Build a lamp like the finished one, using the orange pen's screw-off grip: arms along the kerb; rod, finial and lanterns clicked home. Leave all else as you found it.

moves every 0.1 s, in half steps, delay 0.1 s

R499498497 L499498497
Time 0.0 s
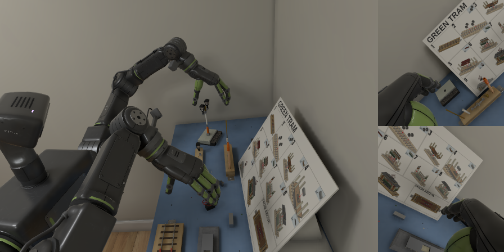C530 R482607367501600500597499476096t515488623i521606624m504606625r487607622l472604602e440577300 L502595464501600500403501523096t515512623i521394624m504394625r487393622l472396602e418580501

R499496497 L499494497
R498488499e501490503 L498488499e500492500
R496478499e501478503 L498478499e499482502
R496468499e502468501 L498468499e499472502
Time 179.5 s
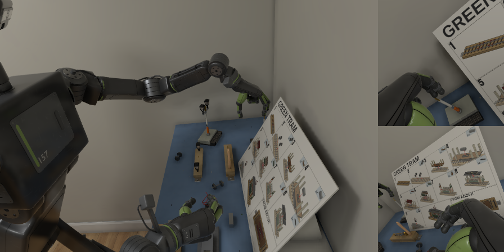C530 R487623373510535593599499490030t515524624i524569625m506569626r490540566l479539559e405601278 L537611463502600501400502502065t515492624i524414625m507410625r490460566l478461559e446588494

L418540463500504500500t500490500i500512500m500512500
L430566470498504499500t500491500i500507500m500512500
L445580477498504499500t500498500i500505500m500510500
L462584483498504499500t500497500i500503500m500505500
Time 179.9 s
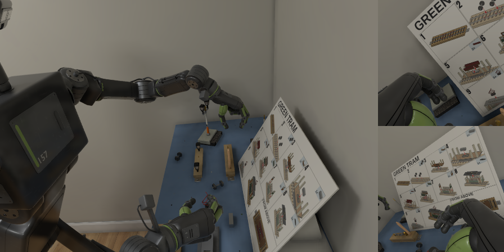C530 R487623373510535593599499490030t515524624i524569625m506569626r490540566l479539559e405601278 L520619455504600501400504505036t515478624i524429626m507426625r490460566l478461559e435592502

L475578487500504500500t500498499l501500500
L486560493500502500500t501486497i499508498m500505498r500500498l501500499
L493540496t501496499i500503499m500503499r501500500l501500500
L496518498t501489497i499506498m500506498r500500498l500500498
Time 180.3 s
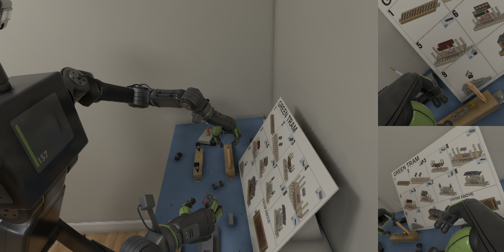C530 R487623373510536593599499490030t515524624i524569625m506569626r490540566l479539559e405601278 L514636453504600500400504507026t515473624i523433625m507432625r490460565l479461559e428597503

Lt500506502i501496501m500498501r500500501l500500501
hold
hold
L498512499t500496501i500503501m500504501
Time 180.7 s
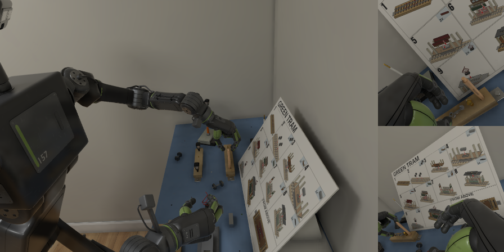C530 R487623373510535593599499490030t515524624i524569625m506569626r490540566l479539559e405601278 L514639453504600500400504507023t515471624i524434625m507433625r490460565l479461559e427598503

L500526500500502500500i500504500m500504500
L498532499t500493500i500505500m500505500
L498528499t499494500i500506500m500505500
L498516499t499494499m500505500
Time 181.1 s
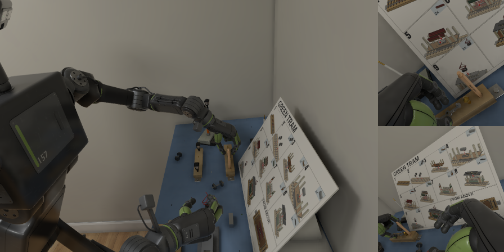C530 R487623373510535593599499490030t515524624i524569625m506569626r490540566l479539559e405601278 L514644453504600500400504508016t516468625i524436625m507436625r490460566l479461560e427600502

Lt500494500i500506500m500505500
Lt500494500i500506500m500505500
Lt500494500i500506500m500505500
Lt500497499i500506500m500505500
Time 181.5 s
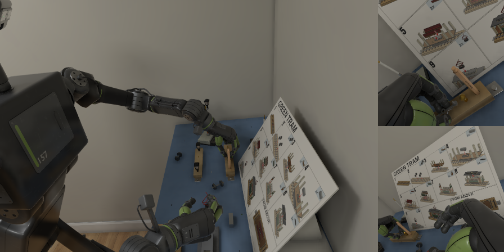C530 R487623373510535593599499490030t515524624i524569625m506569626r490540566l479539559e405601278 L514646453504600500400504508006t515464625i524443626m507443625r490460566l479461560e426601502

Lt500493498i499503499m500501499
L497500501t501488496i499504498m499502498r500500498l500500498
Lr500500497l501500497
L497498501
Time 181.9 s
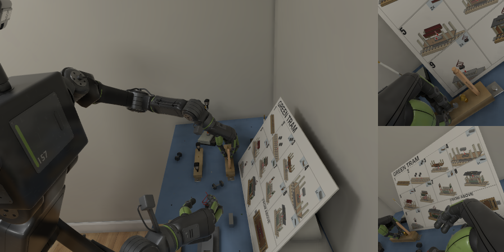C530 R487623373510535593599499490030t515524624i524569625m506569626r490540566l479539559e405601278 L514646453504600500400504508004t515464626i524446626m507444625r490460566l478461559e426600502

L500486500t501491497m500504498r500500497l501499497
L500470500
L511450505
L523438512500498500500t501492498r500499498l500499498
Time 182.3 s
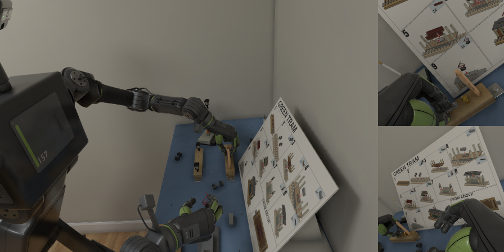C530 R488623373510535593599499490030t515524624i524569625m506569626r490540566l479539559e405601278 L514643453504600500400504508002t515461625i524445626m506443625r490460562l479460555e427600502

L544428520500494500500
L561426526500494500500
L571428529500494500500
L573434532500494500500
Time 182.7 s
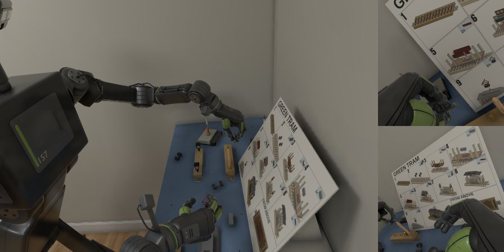C530 R487623373510536593599499490030t515524624i524569625m506569626r490540566l479539559e405601278 L523629457504600500400504505002t515462625i524445626m506444625r490459560l479459554e434595500

L575438533501494498500
L577442534501494498500
L573454532501494498500
L562466529501496498500
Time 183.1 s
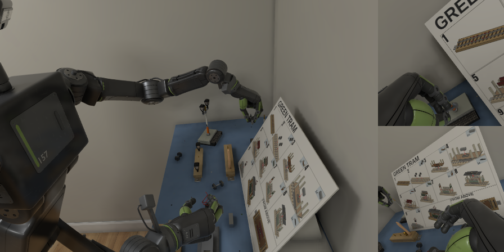C530 R487623373510536593599499490030t515524624i524569625m506569626r490540566l479539559e405601278 L541615465504600500400504500002t515462625i524445626m506444625r490459560l479459554e446589493

L546484521
L528498512501498498500
L511502505
hold
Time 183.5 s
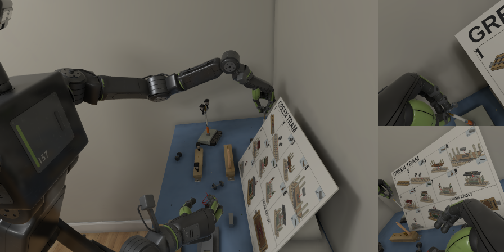C530 R488623373510536593599499490030t515524624i524569625m506569626r490540566l479539559e405601278 L552612469504600500400504498002t515462625i524445626m506444625r490459560l479459554e454584486

hold
hold
L496500498500496500500
L496504498500494500500
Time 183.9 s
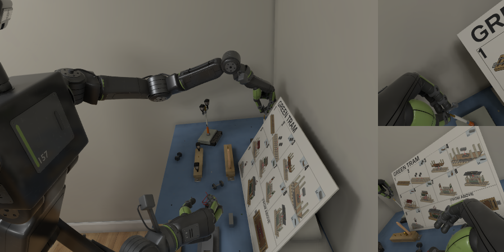C530 R487623373510536593599499490030t515524624i524569625m506569626r490540566l479539559e405601278 L552612470504600500400504498002t515462625i524445626m506444625r490459560l479459554e454584486

L496506498500494500500
L496504498
L496504498
L496504498
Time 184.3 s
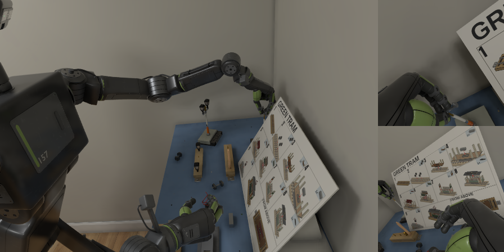C530 R487623373510536593599499490030t515524624i524569625m506569626r490540566l479539559e405601278 L552613470504600500400504494002t515462625i524445626m506444625r490459560l479459554e454584486

L498504499
L498504499
hold
hold
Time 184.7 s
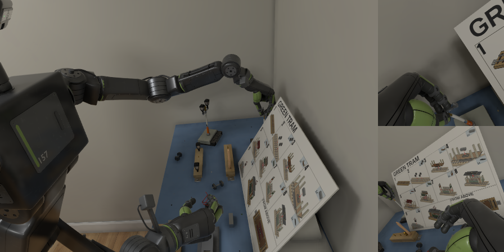C530 R487623373510536593599499490030t515524624i524569625m506569626r490540566l479539559e405601278 L552615470504600500400504494002t515462625i524445626m506444625r490459560l479459554e453585485

Li498505498r500499499
hold
L496500498
L496508498t501493498i499503499
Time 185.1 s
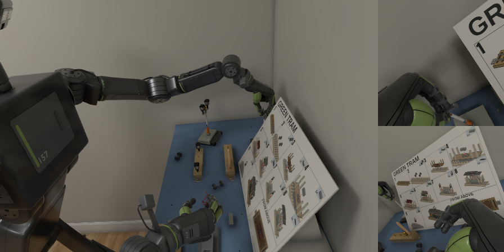C530 R487623373510535593599499490030t515524624i524569625m506569626r490540566l479539559e405601278 L552615470504600500400504494002t515462625i524446625m506444625r490458559l479459554e453585485

L497514501m500503499
L498514499i500503499r500500501l500500501
L498510499
hold
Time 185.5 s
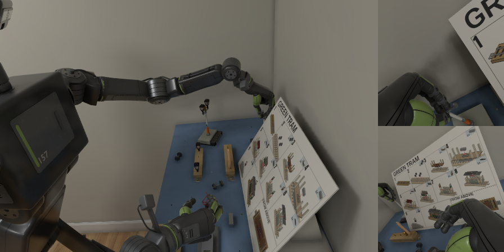C530 R487623373510535593599499490030t515524624i524569625m506569626r490540566l479539559e405601278 L552618470504600500400504494002t515462625i523445626m507443625r490458559l479459554e453586485

hold
hold
Lt500497499i499502499m500502499
Lt500499500i499500500m500501500
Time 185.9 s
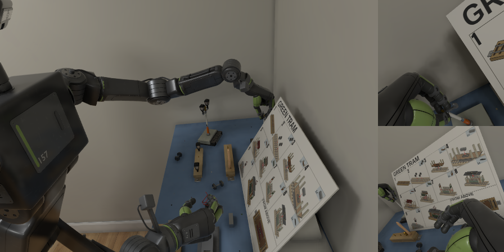C530 R487623373510535593599499490030t515524624i524569625m506569626r490540566l479539559e405601278 L552619470504600500400504494002t515462625i524446626m507443625r490458560l478459554e453587485

Lt500502500i500498500m500498500
Lt500504500i500496500m500495500
Lt500509499i500491500m500490500r500501501l500501501
Lt500507499m500494500r500500502l500501503
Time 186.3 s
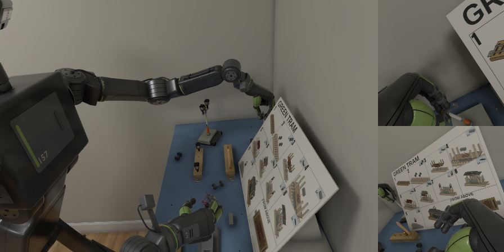C530 R487623373510535593599499490030t515524624i524569625m506569626r490540566l479539559e405601278 L552619470504600500400504494007t515464625i524444626m507441625r490458560l478459554e453587485

Li500495500m500498500r500500502l500501504
Lt500501500i500499500r500500502l501501503
Lt501499500r500500502l500500502
Ll501500501
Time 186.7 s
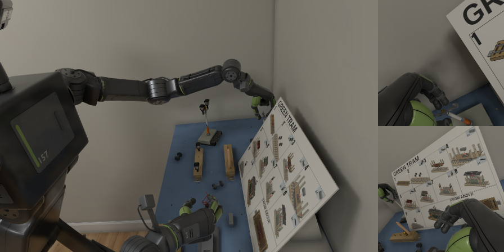C530 R487623373510536593599499490030t515524624i524569625m506569626r490540566l479539559e405601278 L552619470504600500400504494020t515471624i524436626m507436625r490459563l479461558e453587485

L496492498r500500502l500500501
L496480498
L498470499
L498464499r500501501
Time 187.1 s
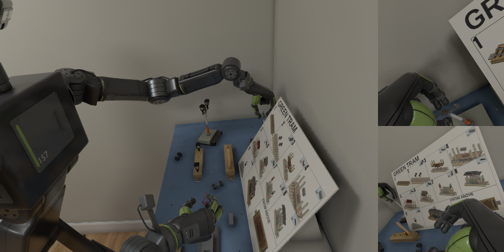C530 R487623373510536593599499490030t515524624i524569625m506569626r490540566l479539559e405601278 L552616470504600500400504494018t515470624i524437626m507436625r490459565l478461559e453586485

L498470499
L498484499
hold
hold
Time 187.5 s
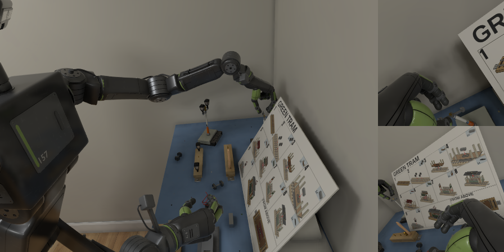C530 R487623373510535593599499490030t515524624i524569625m506569626r490540566l479539559e405601278 L552612470504600500400504494018t515470624i524437626m507436625r490460566l478461559e454584485

hold
Lt500504501i500494501m499504497
Lt499517503i498480503m498515485
Lt499532501i496467501m499521468
Lt500536498i493466497m500514461
Lt501527496i494478495m501504468
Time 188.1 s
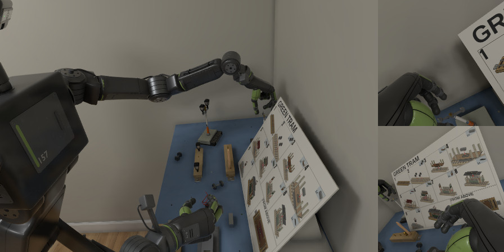C530 R487623373510535593599499490030t515524624i524569625m506569626r490540566l479539559e405601278 L552612470504600500400504494036t514485627i522417629m505452609r490460566l478461559e454584485

Li496490497m501500482
Lm501500492
Li499497499m500500496
L495498497t500495501i499506501m500500498
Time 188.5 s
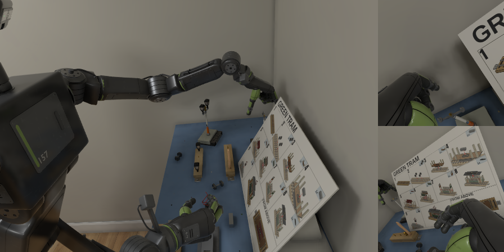C530 R487623373510535593599499490030t515524624i524569625m506569626r490540566l479539559e405601278 L552612470504600500400504494071t515512623i516396624m506456577r490460566l478461559e454584485

L482502491t500484501i499511501e492502512
L468502484i500513501
L444492479t500488500i500512500
L423478475499502497500t500488500i500512500
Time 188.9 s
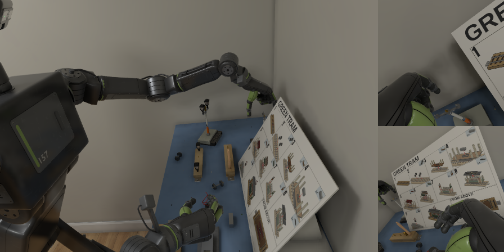C530 R488624373510535593599499490030t515524624i524569625m506569626r490540566l479539559e405601278 L549613468504600501400504494053t515499624i515406625m506456575r490460566l478461559e452585488

L411466473t500486500i500512500
L406464469500502500500t500487500i500512500
L411478458t500489500i500512500
L420500449499504502500t500491500i500510500
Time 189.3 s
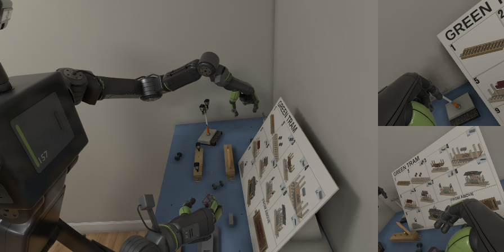C530 R487623373510535593599499490030t515524624i524569625m506569626r490540566l479539559e405601278 L531607462506600501400506496031t515484624i515421625m506456575r490460566l478461559e442587498

L437532442500504500500t500497500i500505500
L452560440t500498500i500503500
L468580444500502500500t500499499i500504499
L479588453500504500500t500489497i501512497m500500498r500500498l501500499
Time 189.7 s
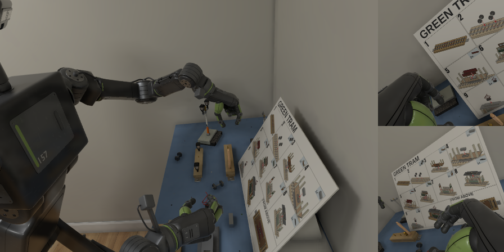C530 R487623373510535593599499490030t515524624i524569625m506569626r490540566l479539559e405601278 L517614450506600501400506497019t515477624i515430625m506456574r490460566l478461559e437592500

L487588467t500496499i500504499m500500499r499500500l501500500
L492580480498502499500t501490498i501509498m500500498r500500498l500500498e485528490
L494560490t500505502i499493502m500500501r500500502l500500501e487516496
L496538496
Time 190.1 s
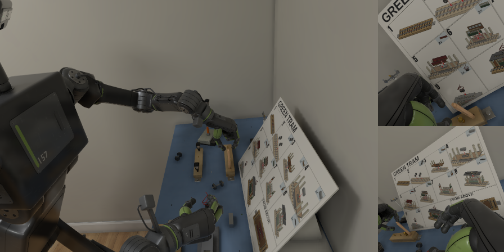C530 R487623373510535593599499490030t515524624i524569625m506569626r490540566l479539559e405601278 L514633442506600500400506499008t515470623i516437624m506457573r490460565l479461559e433600497

L498518499i499493502r500500502
hold
hold
hold
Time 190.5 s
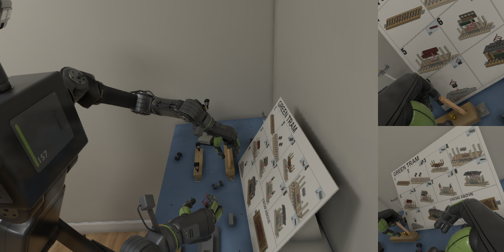C530 R487624373510535593599499490030t515524624i524569625m506569626r490540566l479539559e405601278 L514639442507600500400507500017t515476625i515431626m506457574r490460566l479461560e432602496

hold
L498512499t500494500i500506500
L498528499502500501500
L498534499t500494500i500507500
L498528499t500495500i501507500
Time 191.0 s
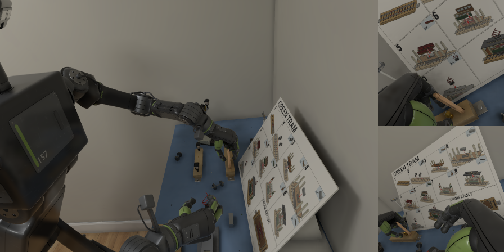C530 R487623373510535593599499490030t515524624i524569625m506569626r490540566l479539559e405601278 L514643442506600500400506500009t515471625i515436626m506457574r490460566l479461560e431603496

L496516498t500495500i501507500
Lt500495500i501507500
Lt500500499i501507500
L499498502t500497499
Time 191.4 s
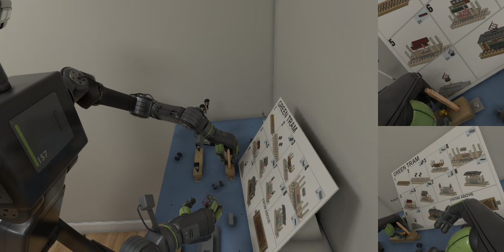C530 R487623373510535593599499490030t515524624i524569625m506569626r490540566l479539559e405601278 L513646441506600500400506500002t515468625i516444626m506457574r490460566l479461560e431604495

Lt501494498i501506497m500500499r500500498l500500499
Lt500493499i500504498m500500497r500500497l500500497
Li500504498
Lm500500497r500500497l501500497
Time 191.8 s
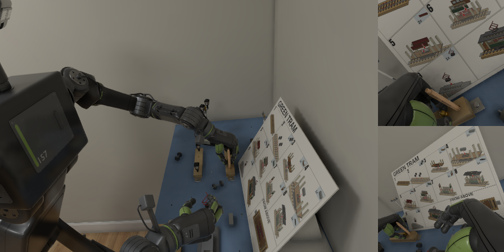C530 R487623373510535593599499490030t515524624i524569625m506569626r490540566l479539559e405601278 L513646442506600500400506500001t515468625i516446625m506456572r490460564l479461558e431604495

L500496500m500500497l500499498
L500486500r500499498
L502470501
L508454506
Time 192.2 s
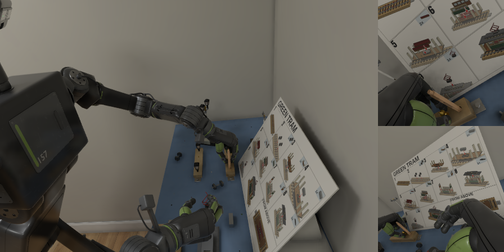C530 R487623373510535593599499490030t515524624i524569625m506569626r490540566l479539559e405601278 L514644442506600501400506500000t515466625i516446625m506456569r490459561l478460555e431604495

L519442516500498500500
L536432527500496500500
L551428537500494500500
L559430543500494500500
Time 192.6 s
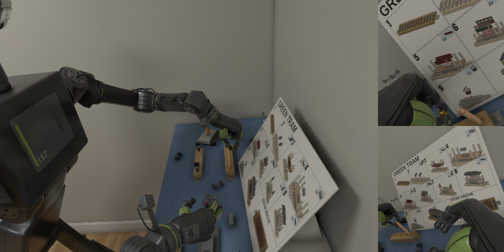C530 R487623373510535593599499490030t515524624i524569625m506569626r490540566l479539559e405601278 L520631446506600501400506497000t515465625i516446625m506456569r490459561l478460555e435600496

L563436545500494500500
L564438546501492498500
L566442547501492498500
L569448550501494498500
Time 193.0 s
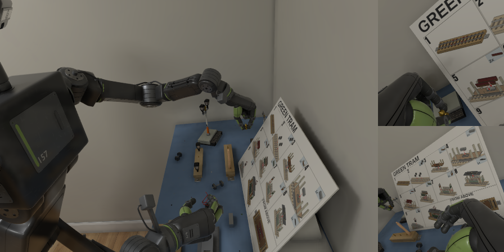C530 R487623373510536593599499490030t515524624i524569625m506569626r490540566l479539559e405601278 L535618457506600501401506492000t515465625i516446625m506456569r490459561l478460555e443593493

L569456550500494500500t502496499
L562470547501494498500
L551486537501496498500
L530504524
